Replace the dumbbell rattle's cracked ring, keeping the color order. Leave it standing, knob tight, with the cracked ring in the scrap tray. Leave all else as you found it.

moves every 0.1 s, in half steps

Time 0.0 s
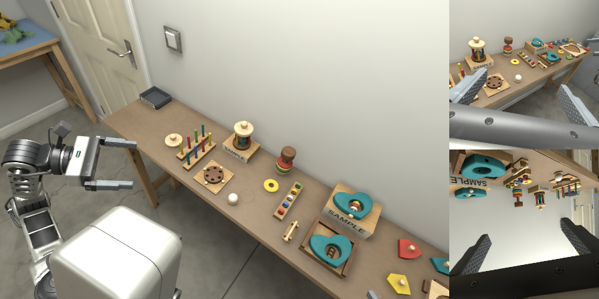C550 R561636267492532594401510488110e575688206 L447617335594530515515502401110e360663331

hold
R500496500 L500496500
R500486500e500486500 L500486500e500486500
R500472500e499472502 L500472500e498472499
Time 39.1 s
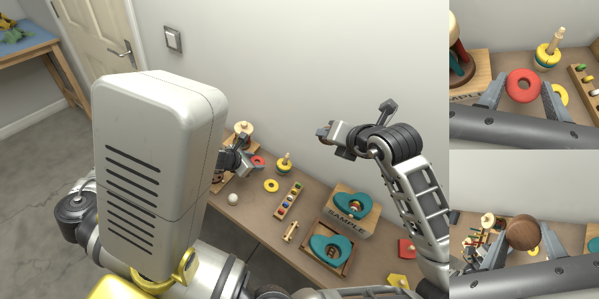C550 R571611355496568573593528478048e597613260 L534670375570559541550500414054e428646377

L476562475
L491554492
L498538499
L500524500
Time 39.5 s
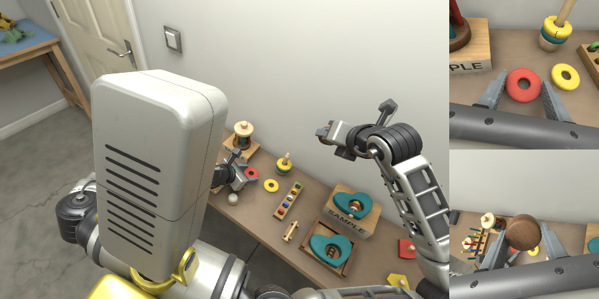C550 R571611355496568573593528478048e597613260 L530681372569559543553500415054e425653375

L500512500
L500504500500500500520
hold
hold
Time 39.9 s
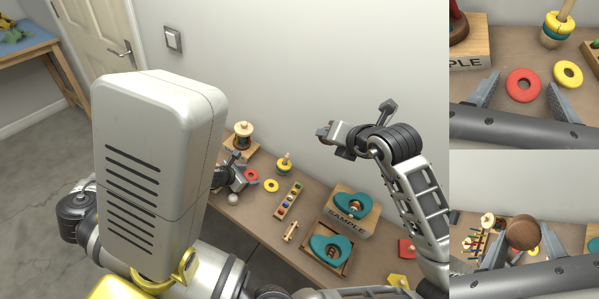C550 R571611355496568573593528478048e597613260 L530683372569559543553500415074e425654374

hold
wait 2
L498488499
L497476497
L510458498499504502500
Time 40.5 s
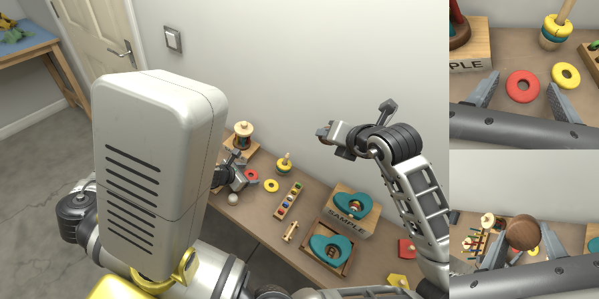C550 R571611355496568573593528478048e597613260 L530681371569559543553500415074e425653375

L528444501498508504503e527458514
L551442507498512506500e545450513
L570446510496516505500e556452507
L573452512496516505500
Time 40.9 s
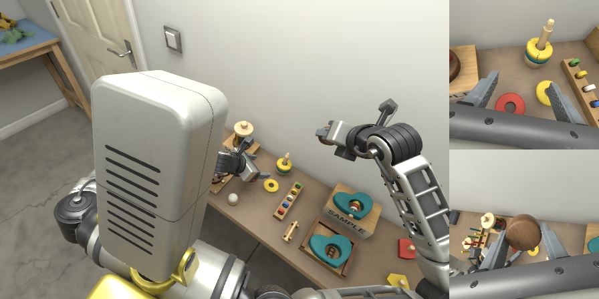C550 R571611355496568573593528478048e597613260 L540669373570562535545500411077e434644377

L565458511498514506500
L547468507498510504500
L529478504499506502503
L512492503
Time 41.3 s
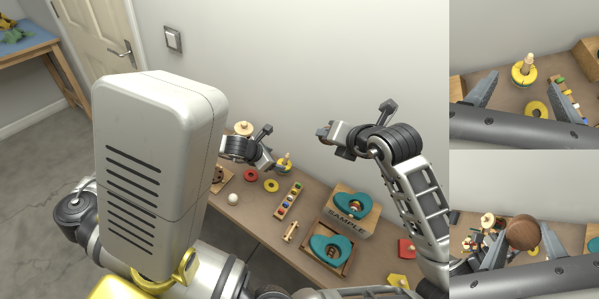C550 R571611355496568573593528478048e597613260 L551662374571565529538500407080e443637376

L504498502
hold
hold
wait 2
L506508502
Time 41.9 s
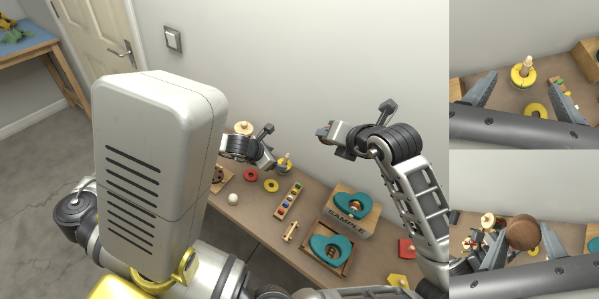C550 R571611355496568573593528478048e597613260 L552661374571564529538500407080e444637376

L515518504500500500495
L527530509
L532538512500500500497
L532538512
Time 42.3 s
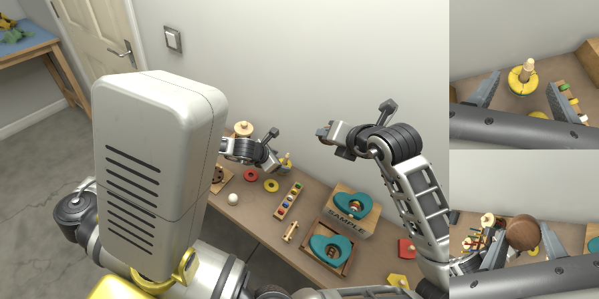C550 R571611355496568573593528478048e597613260 L557667376571565529538500407072e447640374

L527532509
L519524506
L514516504
L505508504
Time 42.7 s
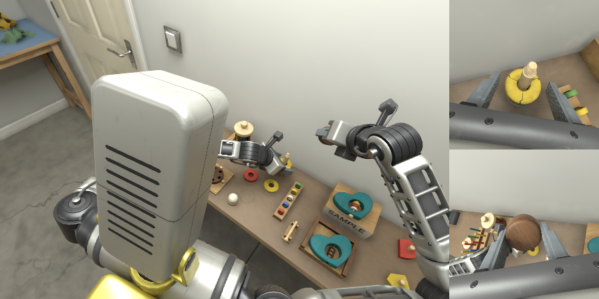C550 R571611355496568573593528478048e597613260 L562673378571565529538500407072e451643372

L502502501500500500497
hold
L500498500500500500492
hold
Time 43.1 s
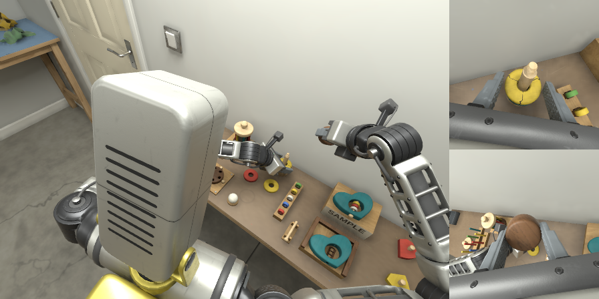C550 R571611355496568573593528478048e597613260 L562673378571565529538500407061e451643372

L500500500500500500488
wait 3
L500500500500500500494
hold
hold
L502486501
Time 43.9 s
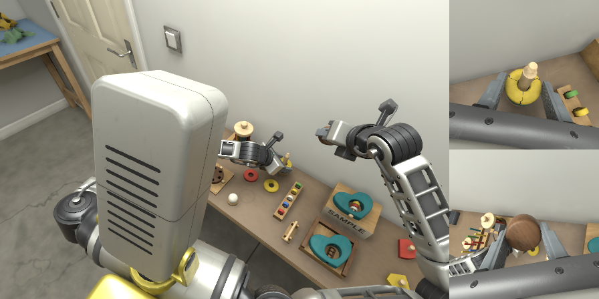C550 R571611355496568573593528478048e597613260 L562673378571565529538500407054e451643372

L504470502
L502444501
L500426500
L497412501
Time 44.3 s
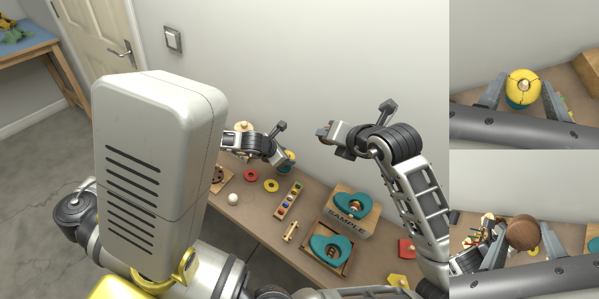C550 R571611355496568573593528478048e597613260 L562662378571565529538500407054e452637373

L487414505500498500500e497448507
L456428520500494500500e467458516
L429444535501488498500e440474522
L411456545501486498500e427482523
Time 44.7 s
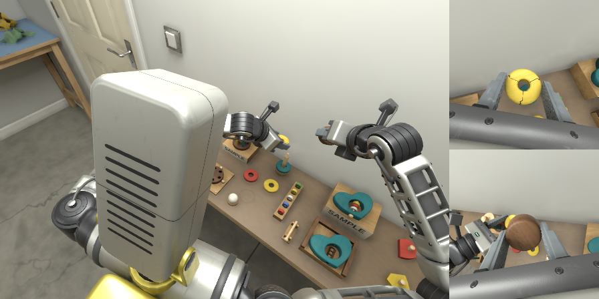C550 R571611355496568573593528478048e597613260 L551645383569564533543500410054e446628376

L407462545500486500500
L404462546499484502500
L406466547499484502500
L406472551500484500500
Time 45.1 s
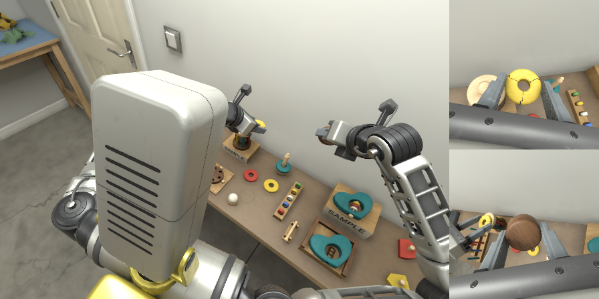C550 R571611355496568573593528478048e597613260 L530637394565564541553500415054e429625380

L405478555500484500500
L406486558499484502500
L408492563500484500500
L411504566500484500500
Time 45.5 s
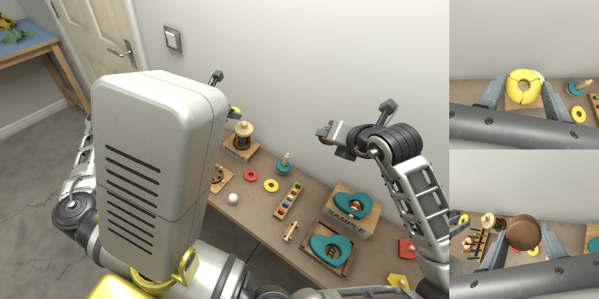C550 R571611355496568573593528478048e597613260 L509634407560564548563500422054e412626379

L412510569500484500500e432506486
L415518570500484500500e434504482
L419526572500484500500
L421530573499484502500
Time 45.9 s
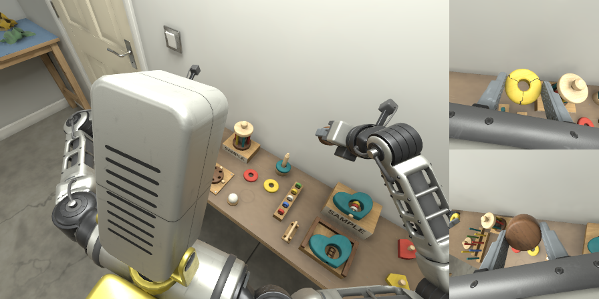C550 R571611355496568573593528478048e597613260 L491639422553564555572500430054e398627375

L423532574500484500500
L423532574500484500500
L422532575500484500500
L423532574500484500500
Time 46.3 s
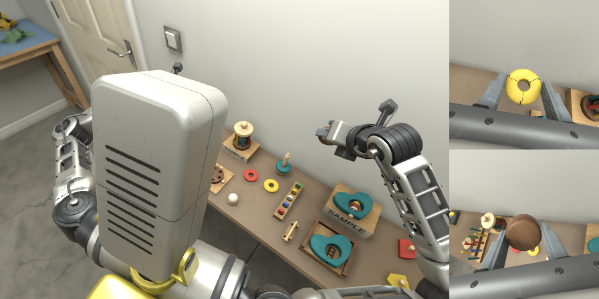C550 R571611355496568573593528478048e597613260 L474646439547564561580499440054e389631372

L423534574502486501500
L423532574502486501500
L423532574500484500500
L424534572500484500500
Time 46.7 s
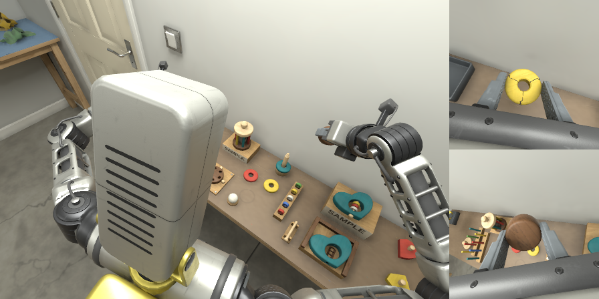C550 R571611355496568573593528478048e597613260 L459652453540564565585500448054e386633369

L424532572500484500500
L421532573500484500500e506502502
L423532574500484500500e514498508
L424532572500484500500e523506512
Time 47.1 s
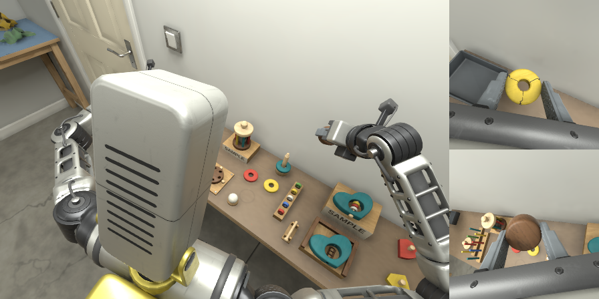C550 R571611355496568573593528478048e597613260 L440660471531565570591499459054e387634370

L424532570500486500500e532508516
L428532567502486501500
L436526562502486501500
L454518546500490500500
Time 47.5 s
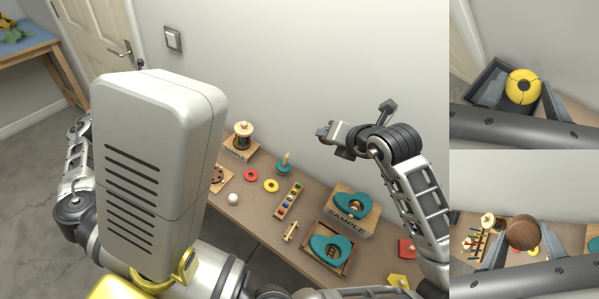C550 R571611355496568573593528478048e597613260 L425667485524564573595499469054e396635374

L473510528500494500500
L488504512
hold
hold
L502500501
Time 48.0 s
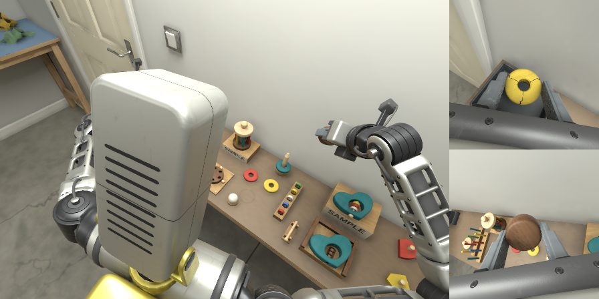C550 R571611355496568573593528478048e597613260 L423668488523564573596500470054e401635376

hold
hold
L499508497
L497520497
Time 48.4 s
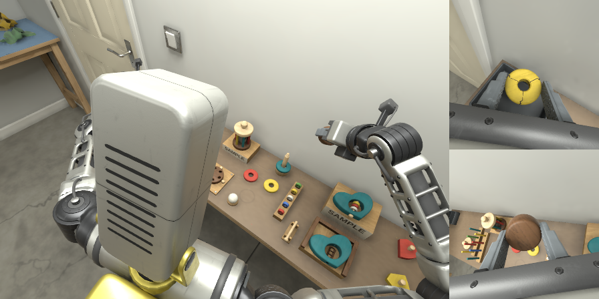C550 R571611355496568573593528478048e597613260 L423668488523564573595500470054e401635376

L496536498
L496546498
L498548499
L498546499
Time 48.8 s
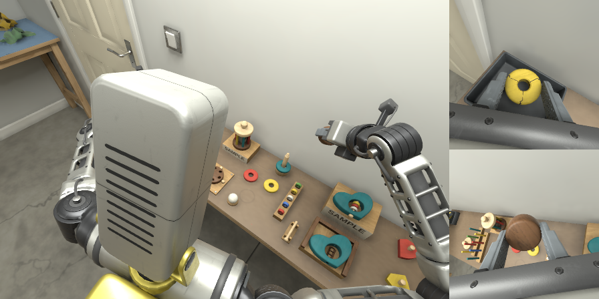C550 R571611355496568573593528478048e597613260 L422677487523564573596500470054e402639375

L500534500
L500520500
L500508500
L500502500500500500510
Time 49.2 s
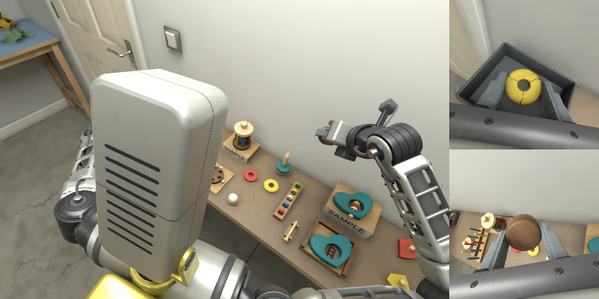C550 R571611355496568573593528478048e597613260 L422682487523564573596500470054e403641376

L500502500500500500507
hold
hold
hold
hold
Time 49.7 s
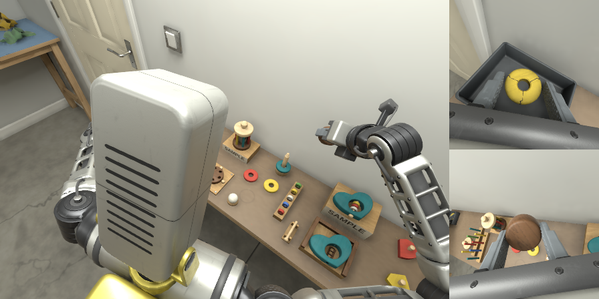C550 R571611355496568573593528478048e597613260 L422682487523564573596500470061e403641375

L501488498
L500472496
L502448490500502500500
L509432478500504500503
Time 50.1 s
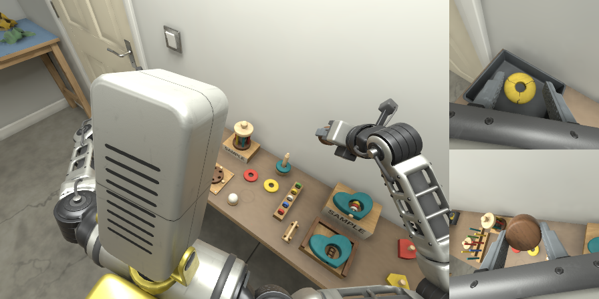C550 R571611355496568573593528478048e597613260 L422674486524564573595500469061e399639375

L529438454500510500500
L550454430500516500500
L559464419500520500500
L562466416500520500504
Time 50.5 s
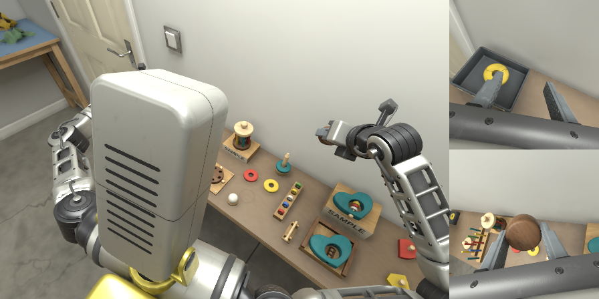C550 R571611355496568573593528478048e597613260 L433664471532564570591500459068e385636368

L562466416501520498500
L562464416499522497503
L561464418498522499500
L561464418500520500500
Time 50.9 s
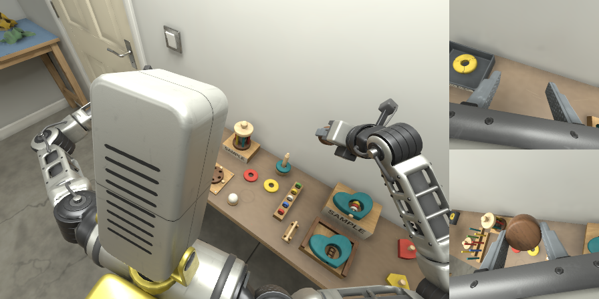C550 R571611355496568573593528478048e597613260 L444657454541564565585500447071e377634363

L562464416501520498500
L562466416501522498505
L564470416501522498500
L569474416501522498500
